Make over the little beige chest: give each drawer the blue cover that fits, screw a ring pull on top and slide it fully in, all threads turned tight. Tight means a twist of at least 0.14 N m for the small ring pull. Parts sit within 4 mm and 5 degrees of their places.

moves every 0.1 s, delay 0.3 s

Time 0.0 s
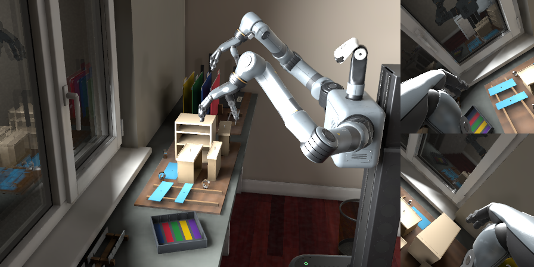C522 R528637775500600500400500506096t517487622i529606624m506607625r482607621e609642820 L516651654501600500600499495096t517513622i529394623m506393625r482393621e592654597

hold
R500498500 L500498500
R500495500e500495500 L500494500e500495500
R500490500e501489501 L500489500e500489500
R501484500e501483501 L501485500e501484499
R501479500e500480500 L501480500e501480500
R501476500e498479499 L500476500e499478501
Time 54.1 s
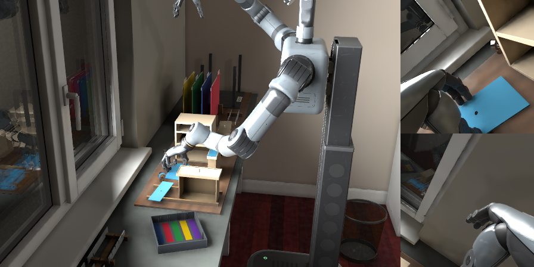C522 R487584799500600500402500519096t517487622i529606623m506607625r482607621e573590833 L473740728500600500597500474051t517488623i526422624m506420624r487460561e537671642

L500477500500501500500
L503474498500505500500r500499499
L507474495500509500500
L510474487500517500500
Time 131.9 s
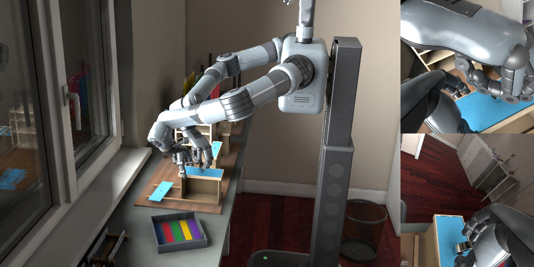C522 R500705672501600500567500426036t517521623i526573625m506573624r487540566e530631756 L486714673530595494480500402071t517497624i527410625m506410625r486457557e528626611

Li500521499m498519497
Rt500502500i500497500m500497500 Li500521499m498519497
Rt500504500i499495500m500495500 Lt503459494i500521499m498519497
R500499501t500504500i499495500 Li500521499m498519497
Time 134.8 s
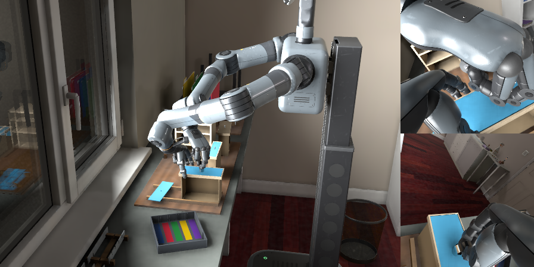C522 R500705672500600500544500410000t511539621i524549623m506561623r487541558e528628765 L486714674530595494480500402071t517497624i528410625m506410625r486457557e528626611

Rt516527488i499487494m500486494 Li500522499m498520496
Lt504459494i500522499m498520496
Li500522499m498520496
Ri499484493 Li500522499m498520497
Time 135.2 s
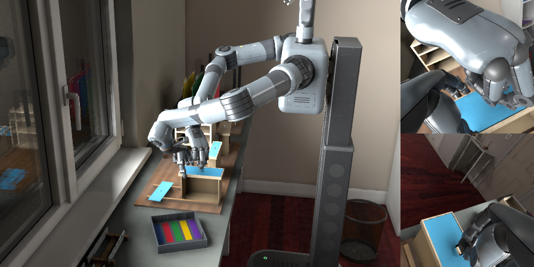C522 R500705672500600500536500407000t511539621i524549623m506561623r486542557e528627766 L487714674530595494480500402071t516497624i528410625m506410625r486457557e528626611

Rt512524489i499485493m500487495 Lt504464496i500519499m499518497
Rt507511496i499493497m500494498 Lt502483500i500509500m499509499
Rt501500500i500500499m500501500 Lt500501500i500499500m500500501
Rt500499500i500501500 Lm500499500
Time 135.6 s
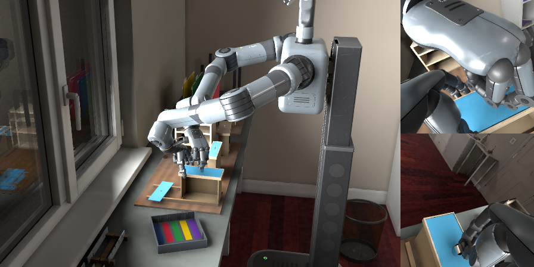C522 R500705672500600500537500407000t512540621i524550624m506561623r486542556e528627766 L487714674530595494480500402071t516497624i528410625m506410625r486457557e528626611

Rt500499500i500502500m500502500 Lt499501500i500499500m500498500
Rt501499500i500502500m500502500 Lt500501500i500498500m500498500
Rt501497500i500503500m500503500 Lt500503500i500497500m500497500
Rt504491501i501514501m500508501r500499504 Lt500508500i501492500m500492500r500502504
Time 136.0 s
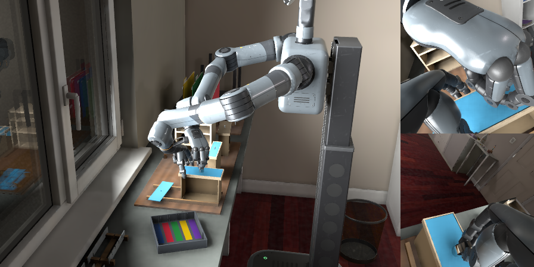C522 R500705672500600500536500407004t511537621i524552624m506563623r486542556e527627766 L486714674530595494480500402075t516499624i528408625m506408625r486457557e528626611

Rt506490502i502517500m500509501r500498506 Lt501506500m500494500r500501505
Rt506491502i501513500m500505501r500498508 Li500497500r500501505
Rt503497501i500503500m500500501 Lr500501505
Rm500497500r500500504 Lr500501505
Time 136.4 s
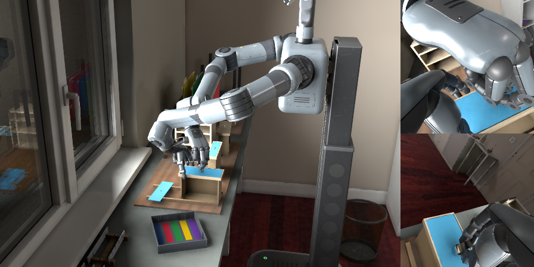C522 R500705672500600501536501407017t513531622i525561625m506569624r487542559e527626766 L486714674530595494480500402088t516505624i528401625m506402625r487458559e528626611

Rt500501500m500496500
Rm500496500
hold
Lt500499500i500501500
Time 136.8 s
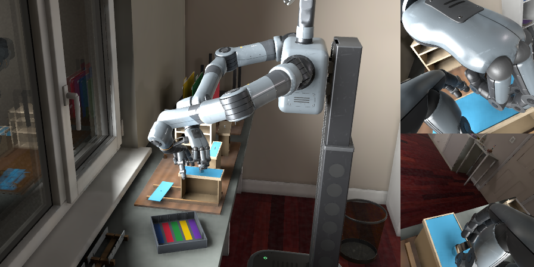C522 R500705672500600501536501407027t517526624i525568625m506570625r487540566e527626766 L486714674530595494480500402090t517506624i528400625m506400625r487459565e528626611

R501492500 L497493501500500498500t500493500i499507500m500506500
R501483500 L491485503500500496500t500488500i499512500m500511500
R500475501500501500500 L488481503499498497500t500489500i499511500m500511500
R501472503 L490482503497495498500t500489500i499511500m500511500
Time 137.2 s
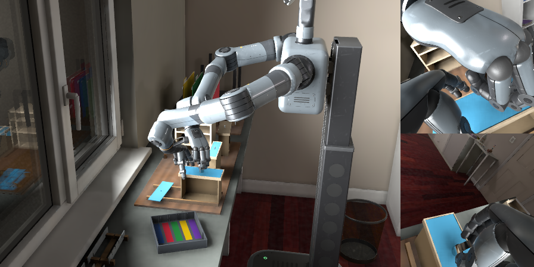C522 R500705672500600501536501407025t517526624i525567625m506567625r487540566e527626767 L486714674530595494480500402088t517506624i528401625m506400625r487459566e527626611

R505470510498503499500e498481520 L492484499494489500500t500489500i499511500m500512500
R509472520496505498500e500479533 L495488494490482502500t500489500i499511500m500512500
R513479533496507498500 L497491489487476502500t500490500i499511500m500512500
R518488543495508498500 L499493487486473501500t500491500i499505500m500506500
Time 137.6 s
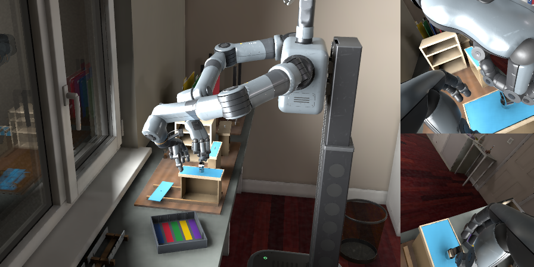C522 R500695673499600500535501406025t517526624i525567625m506567625r487540566e527621769 L482707675534594493484499401064t517493624i527414625m506413625r487459566e526624613

R521496548495508498500 L501495486485473500500t500498500i500504500m500505500
R521502548495507498500 L502496486485473498500t500497500
R521506548495507498500e525493550 L502498486485472496500t500498499i500503499m500503499e506491495
R521507547495507499500e529492547 L503499486486472494500t500498500i500500499m500500499e506488496
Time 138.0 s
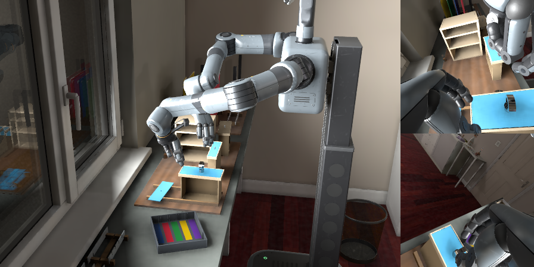C522 R506686685501600494525494403025t517526624i525567625m506567625r487540566e529613789 L481703670535593488517480403037t517481624i526427625m506427625r487459566e530616607

R521507547496507499500e533496545 L504500486487472492500e501490500
R521507547496507499500e538499543 L505501487487472491500i500499500m500499500
R521508548496506499500e542500540 L506502489488473490500i500500501
R520507548496506499500e547501537 L505502489490473488500
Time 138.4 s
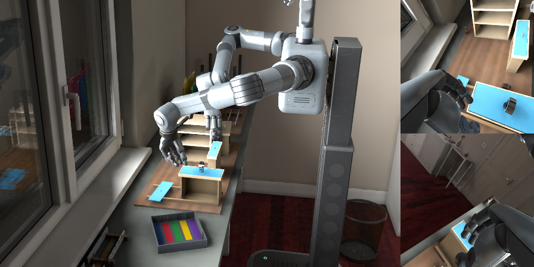C522 R515688706502599485514485402025t517526624i525567625m506567625r487540566e540610812 L482701664546587484552458425032t517478623i526430624m506430624r487459566e534610604

R520506545496505499500e547499531 L506504490492473487500
R519504543497505499500 L507505491493472486500
R515501535498504499500 L507505491494472486500
R512501527498502499500 L509508491496473485500
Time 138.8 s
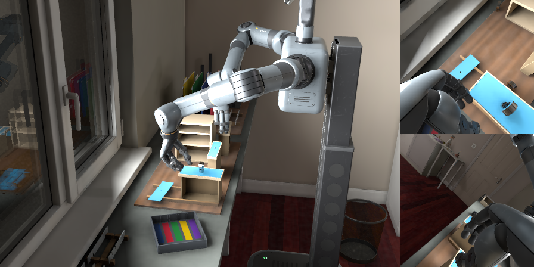C522 R526691730500598478502478403025t517526624i525567625m506567625r487540566e565610833 L485702659567574495568436465033t517478624i526429625m506429624r487459566e534608605

R506500516 L508507492499473485500
L509508493500473485500
R500500500 L510509493502473484500
L510509494504473485500
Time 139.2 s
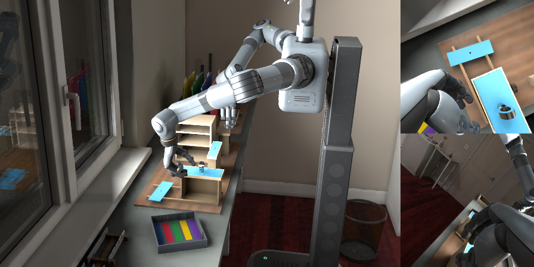C522 R533692743499597474497474403025t517526624i525567625m506567625r487540566e579608839 L489704656578559521560420498033t517478624i526429625m506429624r487459566e533610605

R500500500 L511510495505472486500
L513511496507473486500
L514512496509473487500
L513512495510473489500
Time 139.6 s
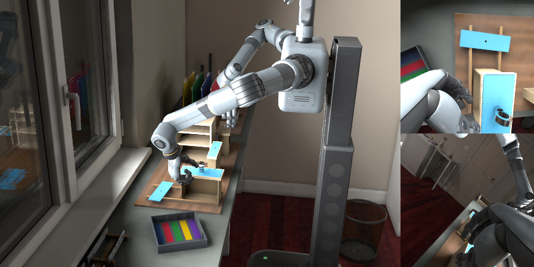C522 R533692744500597474498474403025t517526624i525567625m506567625r487540566e579608839 L493707654574539556536408516033t517478624i526429625m506429624r487459566e536612603

L513512495511473490500
L514512495511474491500
L512510495510479494500
L509507494508484496500
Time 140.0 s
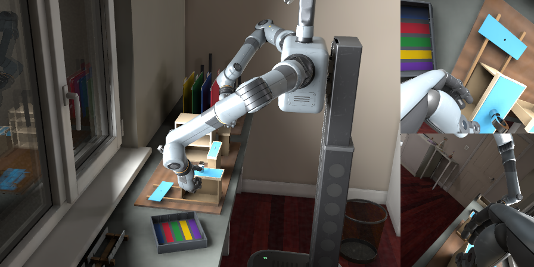C522 R533692744500597474498474403025t517526624i525567625m506567625r487540566e579608839 L498712654549517586512402512033t517478624i526429625m506429624r487459566e542616599

L505503496505490498500
L502501498
hold
hold
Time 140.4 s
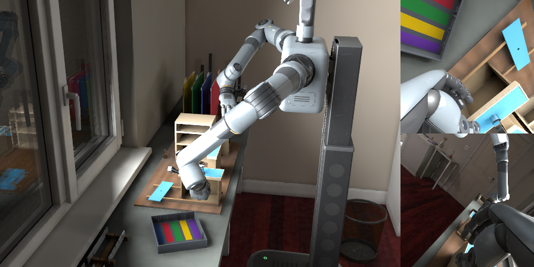C522 R533692744500597474498474403025t517526624i525567625m506567625r487540566e579608839 L502715651522501597501400501033t517478624i526429625m506429624r487459566e547618596

L503500510500500499500e504502498
L506501519e506504497
L506501520e505506498
L504500519e503505499
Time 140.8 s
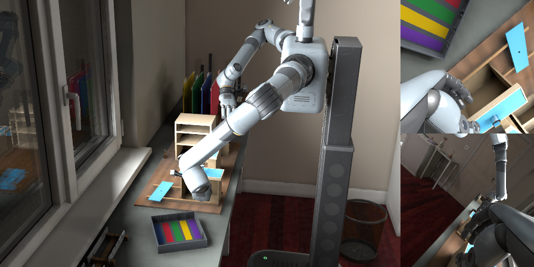C522 R533692744500597474498474403025t517526624i525567625m506567625r487540566e579609839 L502715652521500598501400500033t517478624i526429625m506429624r487459566e547618596

L504500517
L504500515
L502499509
hold
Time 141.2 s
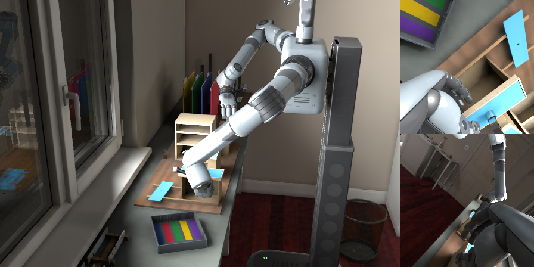C522 R533692744500597474498474403025t517526624i525567625m506567625r487540566e579609839 L505715660521500598501400500033t517478624i526429625m506429624r487459566e549620595

hold
hold
Lt500494500i499506500m500504501
hold
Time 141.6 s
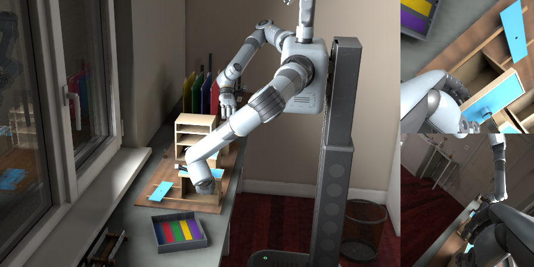C522 R533692744500597474498474403025t517526624i525567625m506567625r487540566e579609839 L505715664521500598501400500033t517478624i526429625m506429624r487459566e549620595

Lt500494500i499506500m500505500
Lt500495500i499506500m500506500
Lt500495500i499506500m500506500
Lt500495500i499507500m500506500
L500500500t500495499i500501499m500506499
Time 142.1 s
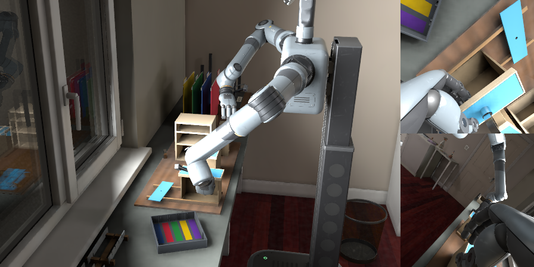C522 R533692744500597474498474403025t517526624i525567625m506567625r487540566e579609839 L505715663521500598501400500019t517471624i525436625m506434625r487459566e549620595

Lt500495500m500506500
Lt500495500m500501500
Lt500501500i500501500m500502499
Lt501492497i499506499m500506497r500500499
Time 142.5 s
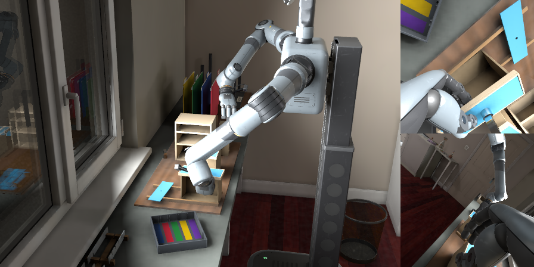C522 R533692744500597474498474403025t517526624i525567625m506567625r487540566e579609839 L505715663521500598501400500009t517465624i525439625m506440625r487459566e549620595

Lt502480491i499512496m500513494r500500497
Lt504468484i499518493m500518490
Lt505466482i499518492m500519489r500500497
Lr500500497
Li498518492m500519490
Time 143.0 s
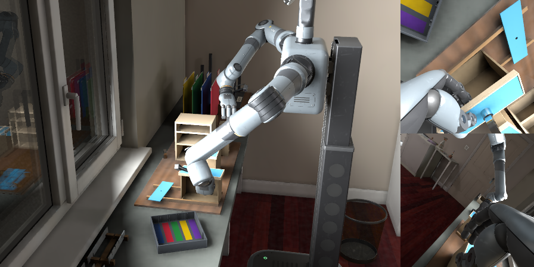C522 R533692744500597474498474403025t517526624i525567625m506567625r487540566e579609839 L505715663521500598501400500006t517463623i525441624m506441625r487459565e549620595

Lr500500497
hold
Lr500499497
hold
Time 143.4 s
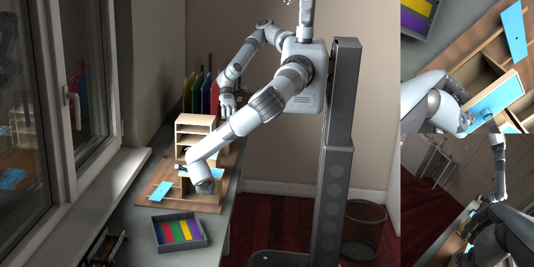C522 R533692744500597474498474403025t517526624i525567625m506567625r487540566e579609839 L505715663521500598501400500004t517462622i525441624m506441625r487459561e549620595

hold
L500491500r500499498
L500482500
L500478501499502500500
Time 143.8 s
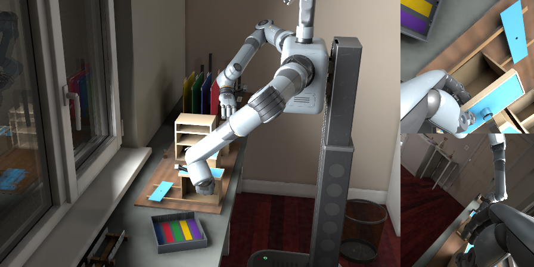C522 R533692744500597474498474403025t517526624i525567625m506567625r487540566e579609839 L505715663521500598501400500004t517462622i525441624m506441625r487458558e549620595

L500479502497506500500
L496482506494513502500
L493485510492520504500
L488487516489525506500
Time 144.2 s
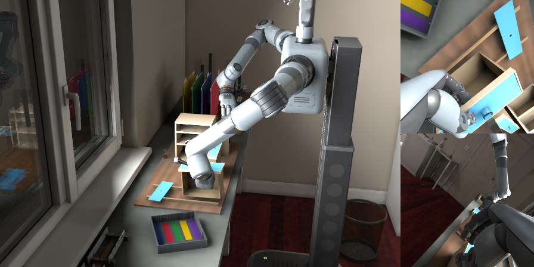C522 R533692744500597474498474403025t517526624i525567625m506567625r487540566e579609839 L505707664525503597501400503004t517462622i525441624m506442625r486458556e550614594

L484489520488528507500
L481491524489528508500
L478493526490528510500
L477495527491528511500e465510527
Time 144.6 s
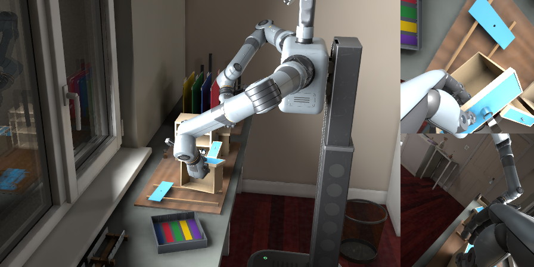C522 R533692744500597474498474403025t517526624i525567625m506567625r487540566e579609839 L502702669556520581512402516004t517462622i525441624m506442625r486458556e543615598

L477496527492528512500e466508530
L476498528493528513500e468508532
L477499528494527513500e471507533
L477499527496527514500e475505532
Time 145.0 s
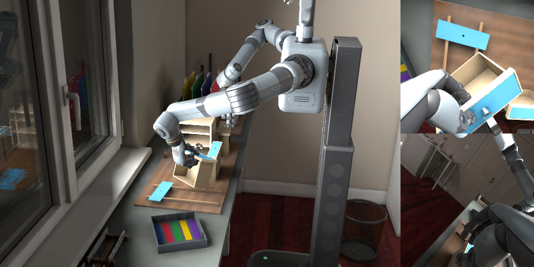C522 R533692744500597474498474403025t517526624i525567625m506567625r487540566e579608839 L492701679579540547535408519004t517462622i525440624m506442625r486458556e528619610

L477501526498528514500e479504531
L480503525499527514500e483504528
L481503526501528515500e487503524
L483504524502528514500e490503521
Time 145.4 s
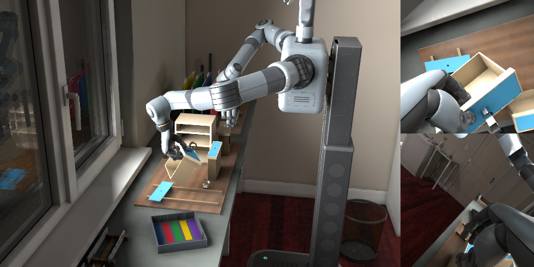C522 R533692744500597474498474403025t517526624i525567625m506567625r487540566e579608839 L483701689582556514556417508004t517462622i525440624m506442625r486458556e519621621

L484504523504528514500e493502516
L488506521505528514500
L491507520507528513500
L494507519508528512500
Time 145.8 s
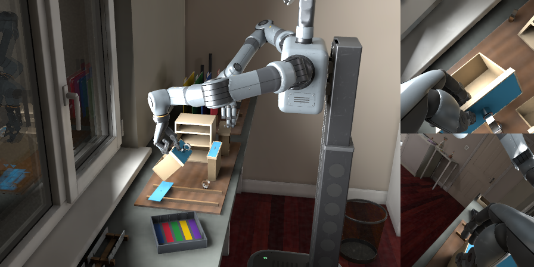C522 R533692744500597474498474403025t517526624i525567625m506567625r487540566e579609839 L473704700564574479570433476004t517462622i525440624m506442625r486458556e512623634

L497507517509528511500t504468484i498520492
L501508515511528510500
L504508513512528509500
L508509511513528508500e506504488
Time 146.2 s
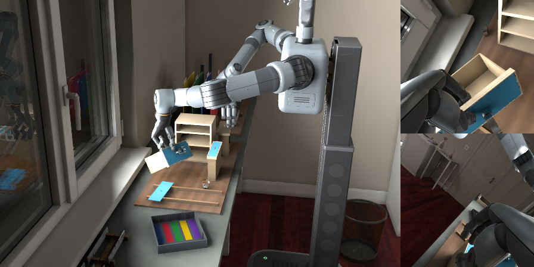C522 R533692744500597474498474403025t517526624i525567625m506567625r487540566e579609839 L469707708536587466562450440004t517462622i525440624m506442625r486458556e512626636

L512509511514528506500
L517509509514527505500
L519508509514528504500
L520508509513527502500
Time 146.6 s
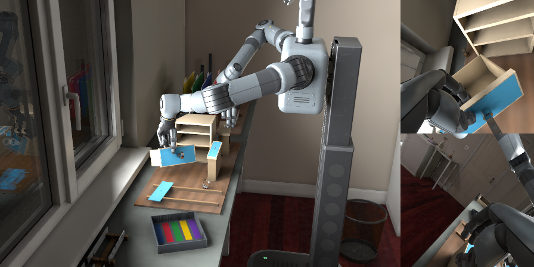C522 R533692744500597474498474403025t517526624i525567625m506567625r487540566e579609839 L471711713514595471538468413004t517462623i525440625m506442625r486458556e513627633

L518507511513526500500
L511506511511521499500
L504504511508515499500
L501502506504508499500
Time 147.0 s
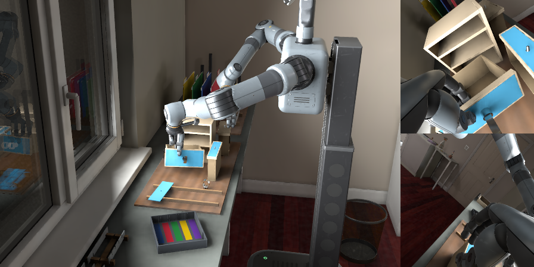C522 R533692744500597474498474403025t517526624i525567625m506567625r487540566e579609839 L478715717501599488500488401004t517462623i525441625m506442625r486458556e516631628

hold
hold
hold
hold
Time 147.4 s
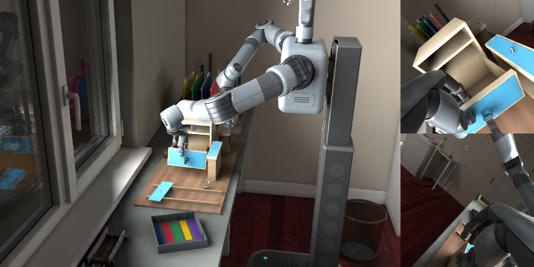C522 R533692744500597474498474403025t517526624i525567625m506567625r487540566e579609839 L480717721501600498481498402004t517462622i525441625m506442625r486458556e517635630

L499506502499502497500
L497513503497505495500
L498514505497505495500
L499510506498503496500
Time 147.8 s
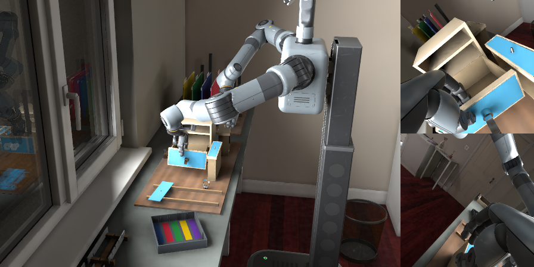C522 R533692744500597474498474403025t517526624i525567625m506567625r487540566e579609839 L480718721503600497480498402004t517462622i525441625m506442625r486458556e516636632

L501505507499502498500
L502501508
L502499505e497497505
hold
